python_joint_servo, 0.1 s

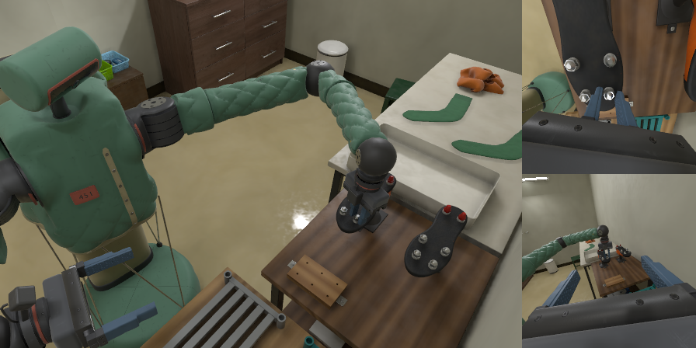R joints 53 35 -17 127 -80 60 -11, 621 -82 406, 17 98 -7, 98 -17 9, 110. L joints 103 73 -91 111 -83 99 116, 676 476 170, 0 0 -100, 98 -21 0, 24. Torso joints 487. Camera 969 -133 928, -54 48 -70, 66 75 1
right.servo_j([0.920, 0.607, -0.294, 2.211, -1.403, 1.052, -0.191])
right.gripper.move(0.110)
left.servo_j([1.802, 1.279, -1.594, 1.935, -1.442, 1.723, 2.024])
left.gripper.move(0.024)
torso.move(0.487)

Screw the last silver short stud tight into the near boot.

right.servo_j([0.919, 0.607, -0.293, 2.211, -1.404, 1.051, -0.192])
left.servo_j([1.814, 1.278, -1.609, 1.936, -1.441, 1.718, 2.434])
left.gripper.move(0.023)
torso.move(0.488)
